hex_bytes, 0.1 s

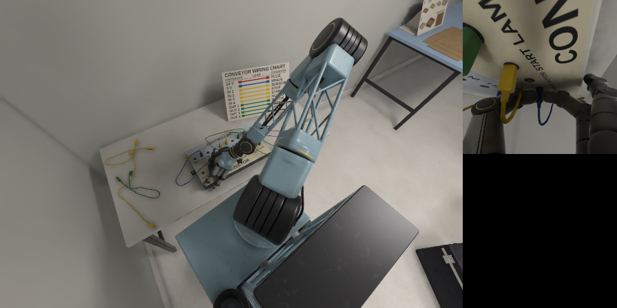R -114 916 486, -69 72 -8, 11 -1 -99, 7, tips 0 -17 156, 30 92 177, 0 13 159, -30 92 178. Base. Head -37 58. Camera 972, 0 85 53, 100 0 0

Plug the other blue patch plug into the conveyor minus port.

800800800800800800FFF80080F7F98008008008007DD7F780080E7F8800800800800800
